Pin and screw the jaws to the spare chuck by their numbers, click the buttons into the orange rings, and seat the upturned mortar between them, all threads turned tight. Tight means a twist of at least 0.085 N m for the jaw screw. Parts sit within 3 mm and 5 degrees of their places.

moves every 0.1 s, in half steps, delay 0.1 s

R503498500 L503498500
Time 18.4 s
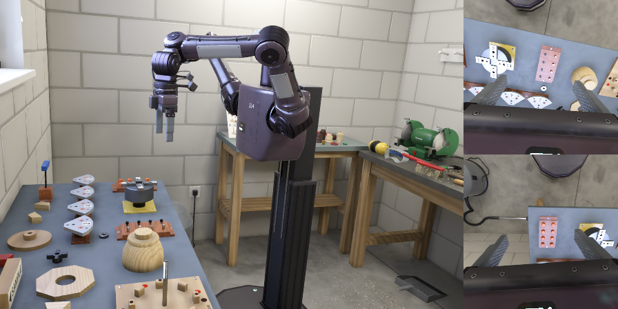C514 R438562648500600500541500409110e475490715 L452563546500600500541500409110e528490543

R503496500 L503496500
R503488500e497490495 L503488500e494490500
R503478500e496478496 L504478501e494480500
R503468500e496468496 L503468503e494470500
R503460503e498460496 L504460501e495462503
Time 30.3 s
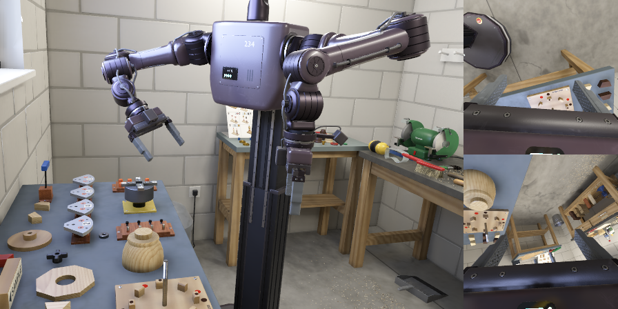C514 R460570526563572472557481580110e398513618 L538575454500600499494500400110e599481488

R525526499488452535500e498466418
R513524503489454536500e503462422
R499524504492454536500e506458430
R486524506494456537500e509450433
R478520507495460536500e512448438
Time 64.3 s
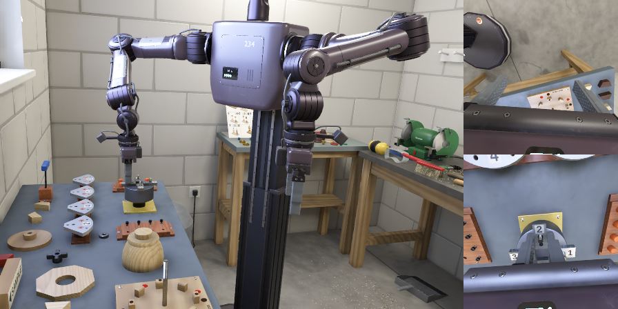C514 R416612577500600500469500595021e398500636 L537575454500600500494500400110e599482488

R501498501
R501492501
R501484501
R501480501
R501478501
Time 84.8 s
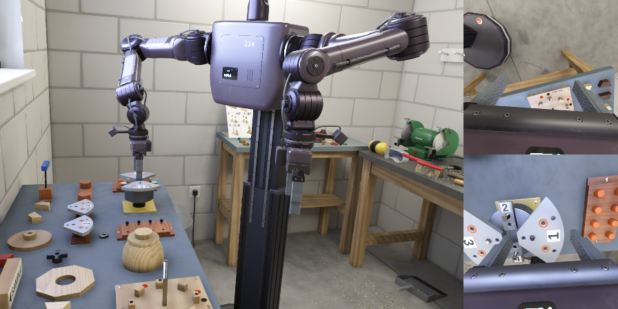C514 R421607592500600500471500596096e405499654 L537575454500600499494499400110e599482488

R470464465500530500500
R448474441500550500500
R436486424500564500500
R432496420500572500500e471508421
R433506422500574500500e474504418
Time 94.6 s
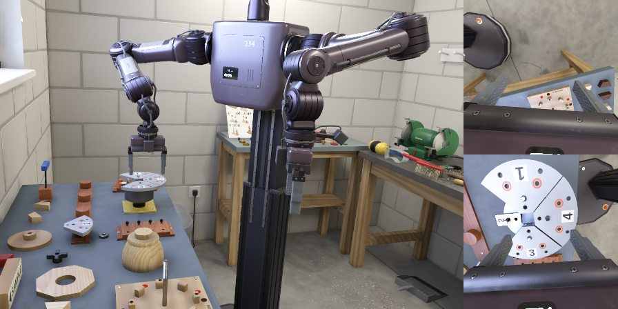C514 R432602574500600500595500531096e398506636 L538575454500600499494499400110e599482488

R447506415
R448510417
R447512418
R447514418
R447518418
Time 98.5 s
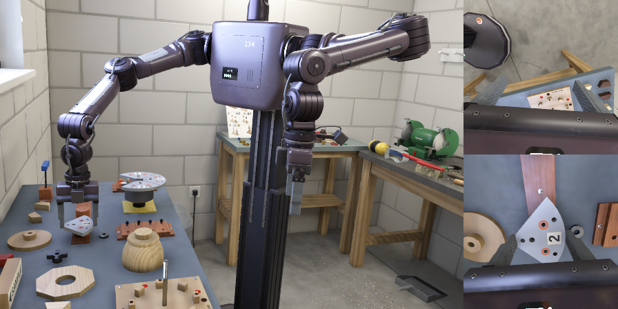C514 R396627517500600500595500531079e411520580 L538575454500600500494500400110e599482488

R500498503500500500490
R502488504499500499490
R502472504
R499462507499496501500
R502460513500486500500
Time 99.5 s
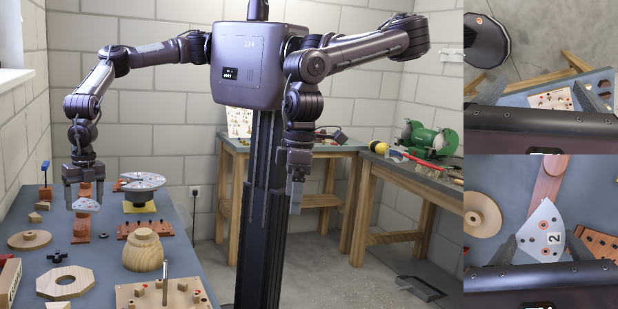C514 R399613526499600499566501575078e401508593 L538575454500600500494500400110e599482488

R516474557501422499500
R516476557501422499500
R516480557500422500500
R518482558500422500500e490472539
R518482558500422500500e492472536
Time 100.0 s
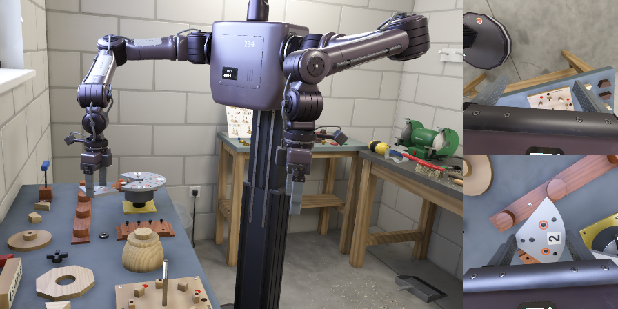C514 R403607540500600500505500600078e397502604 L538575454500600500494500400110e599482488

R518484558500422500500
R518486561500420500500
R516486560500420500500
R516488560500422500500
R519492560500422500500
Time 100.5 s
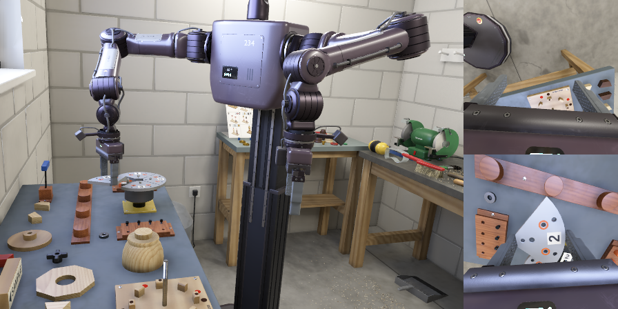C514 R408603558500600500429500571078e395495620 L537575454500600500494500400110e599481488

R518492558500422500500
R516494557501422501500e507502546
R514498553501422501500
R515502546501424499500
R512504538501426499500e509512532
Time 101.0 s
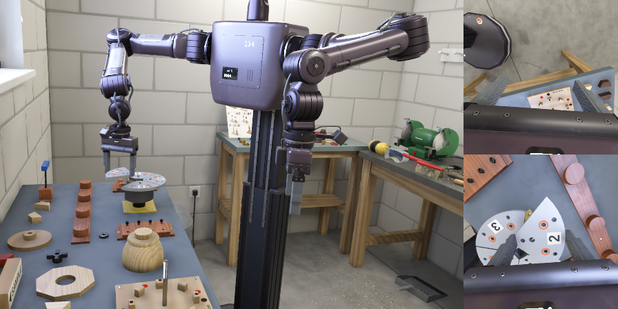C514 R412603572500600500400500504078e397495634 L538575454500600500494500400110e599482488

R507508528500440500500e506512524
R505510518500460500500
R503506508500476500500
hold
hold
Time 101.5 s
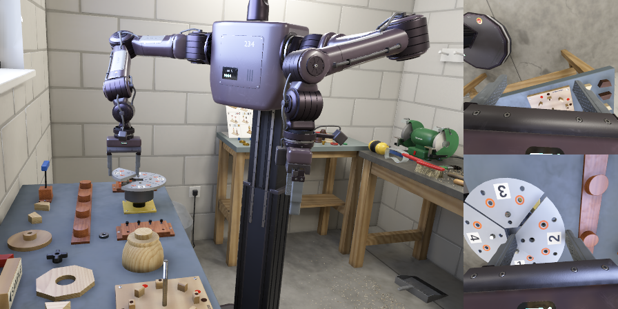C514 R413605576500600500405500470078e398497638 L537575454500600500494500400110e599482488

R501498501
hold
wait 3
R503500500
hold
hold
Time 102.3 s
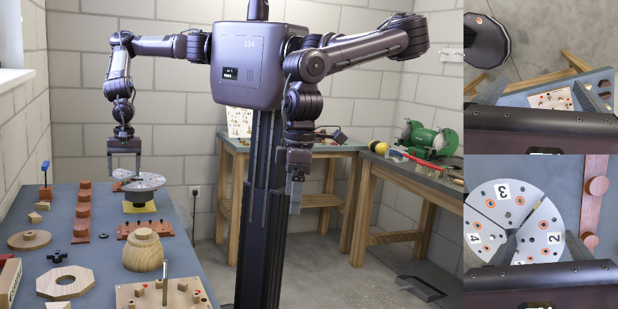C514 R413605576500600500405500470078e398497638 L537575454500600499494499400110e599482488

hold
R500504503
R500508503
R500508503500498500500
R500506503
R500504503
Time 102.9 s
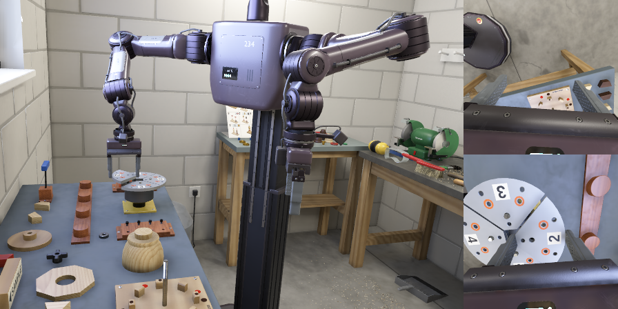C514 R413607576500600500405500469078e398497637 L537575454500600499494500400110e599482488

R501504501
hold
hold
hold
R500504503
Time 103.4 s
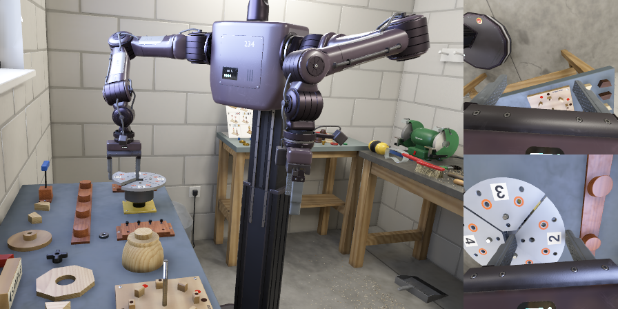C514 R413608576500600500405500469078e398498636 L537575454500600499494500400110e599482488

R500510503
R501512501
R501510501
R501506501
R500504503
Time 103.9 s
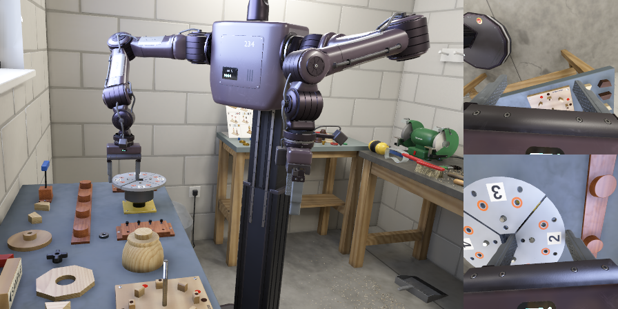C514 R413611576500600500405500469078e397499635 L537575454500600500494500400110e599482488

hold
hold
hold
R500502503500500500518
hold
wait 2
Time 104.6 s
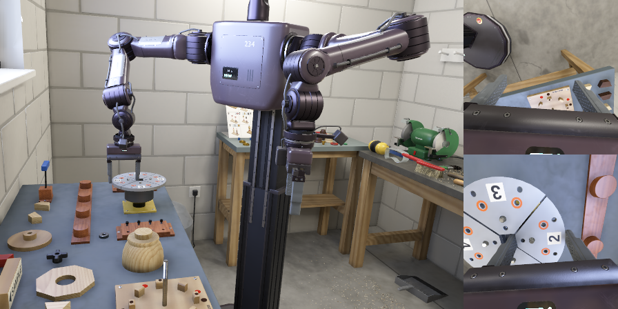C514 R413611576500600500405500469088e397499635 L538575454500600500494500400110e599482488

hold
hold
R503496503
R503490503
R501482501
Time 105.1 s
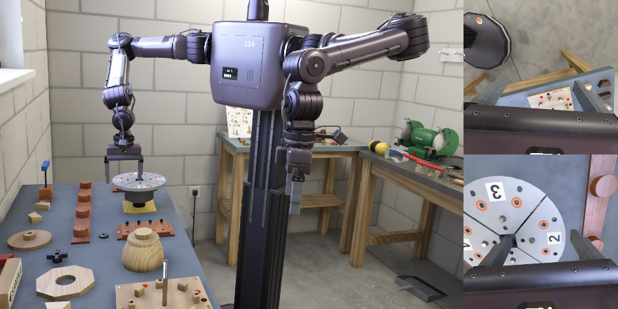C514 R413611576500600500405500469096e397499635 L537575454500600500494500400110e599482488

R500478500
R499478501
R500486503
hold
hold
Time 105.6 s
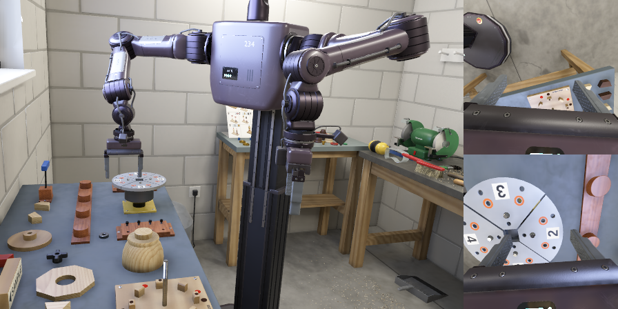C514 R413607576500600500405500469096e398498637 L537575454500600499494499400110e599482488

R512484492500504500460
R527470479500508500460
R549470458500512500460
R569480441500518500460e486498410
R578492433500522500460e489500392
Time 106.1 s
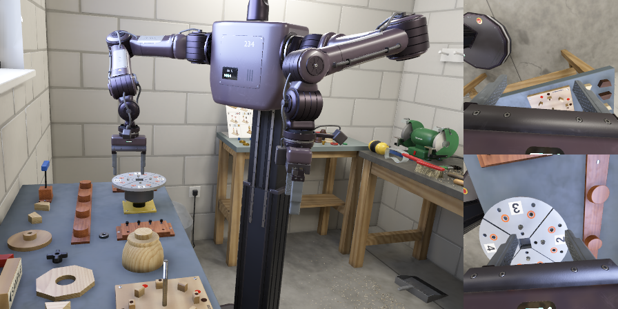C514 R423601567500600500402500478064e396497626 L537575454500600499494499400110e599482488

R578504430500522500460e499510384
R580518432500524500466
R577528435500524500500
R570540439500522500500
R562554445497522500500
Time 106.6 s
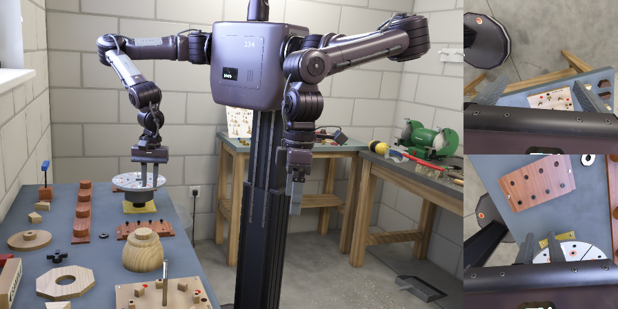C514 R444608548500600501400500500022e399504595 L538575454500600500494500400110e599482488

R550566459497522500500
R534568471499520499500
R518558486500516500500
R505540497499510501500
R500520503
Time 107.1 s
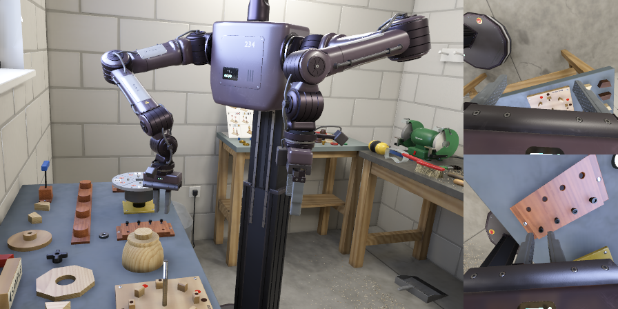C514 R453624540500600500401500516022e407516584 L538575454500600500494500400110e599482488

R499506504
hold
hold
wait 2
R497498503
hold
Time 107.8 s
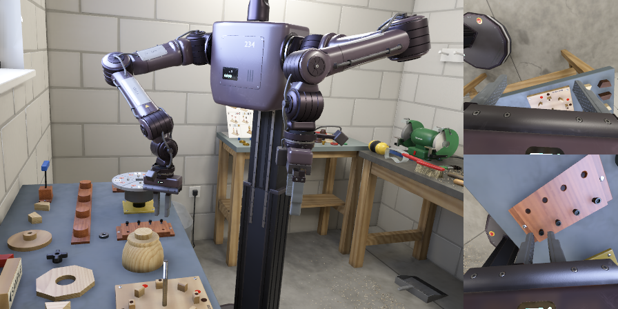C514 R452625541500600500401500517022e407516585 L538575454500600500494500400110e599482488

hold
hold
R500512503
R500526503
R499526501
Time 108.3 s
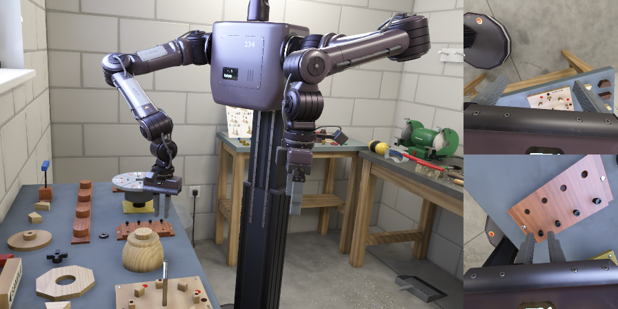C514 R452626541500600500401500516022e407517585 L538575454500600500494500400110e599482488

R499516501
R500508503
hold
hold
hold
R499498501500500500478
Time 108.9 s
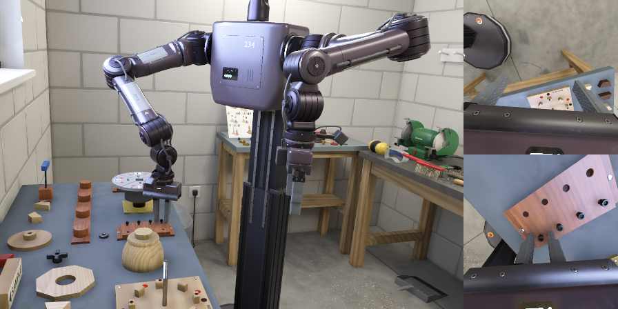C514 R452630541500600500401500516022e408519584 L538575454500600500494500400110e599482488

hold
hold
hold
hold
hold
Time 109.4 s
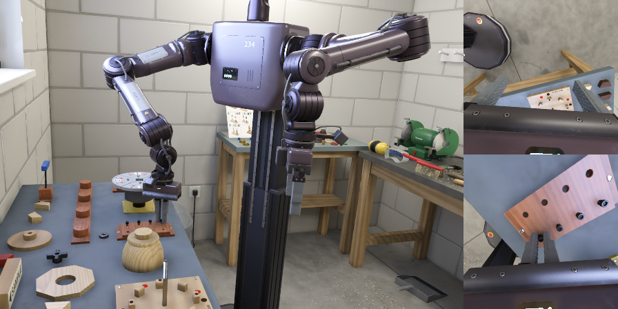C514 R452630540500600500401500516009e408519584 L538575454500600500494500400110e599482488

R500490503e498490496
R500474503e494484500
R496456507e488474508
R491438516500496500500e481464515
R479428530500488500500e472454531
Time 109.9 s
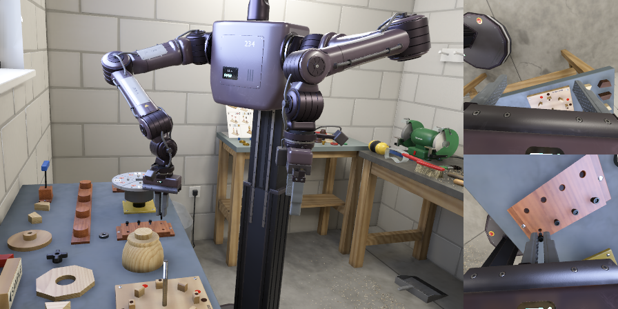C514 R451621542500600500401500515009e405513586 L538576454500600500494500400110e599482488

R469428547501480499500e466448550
R458434562501476499500
R450442571500474500500
R446452575500472500500
R446462578500470500500
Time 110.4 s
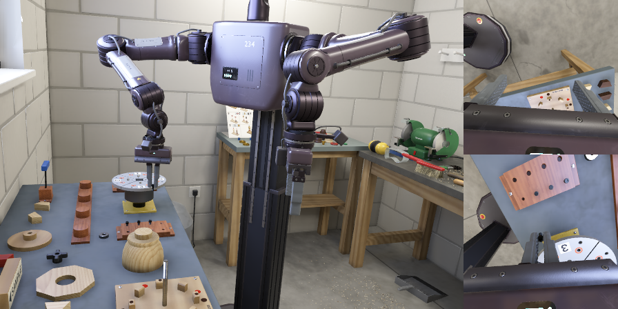C514 R439603558500600499400500492009e396500608 L538575454500600500494500400110e599482488

R448474577500472500500
R450488571501474501500
R461502556501478501500
R475514534500486500500
R487516518500492500500
